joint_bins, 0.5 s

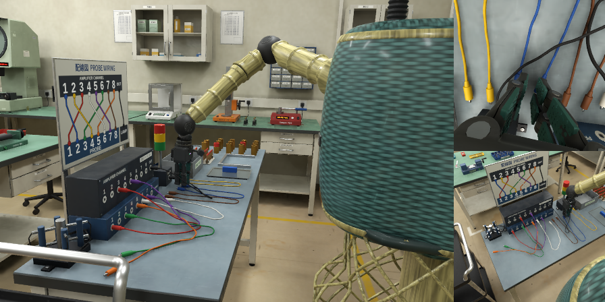R joints 119 49 29 104 -80 -48 48, 714 -396 40, 5 -1 -100, 10 99 0, 17. Torso joints 688. Base. Camera 255 945 492, 20 -95 -22, -98 -21 3

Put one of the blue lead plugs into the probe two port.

132 136 119 135 121 131 128 38 128 128 128 128
